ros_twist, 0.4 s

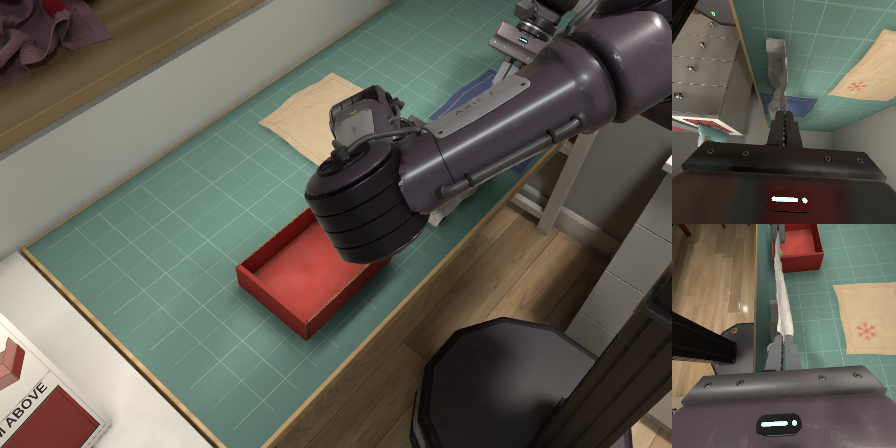R 355 -121 182, 0 68 -73, 100 1 0, 3. L 357 93 184, 0 -68 -73, 100 0 0, 2. Base. Camera -25 783 979, 39 -47 -79, -74 -67 3

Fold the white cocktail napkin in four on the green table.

right_twist: {linear: {x: 0.080, y: 0.001, z: -0.062}, angular: {x: -0.16, y: 0.00, z: 0.00}}
right_gripper: {position: 0.006}
left_twist: {linear: {x: 0.082, y: -0.001, z: -0.061}, angular: {x: 0.16, y: 0.01, z: -0.01}}
left_gripper: {position: 0.000}
cmd_vel: {linear: {x: 0.000, y: 0.000}, angular: {z: 0.000}}
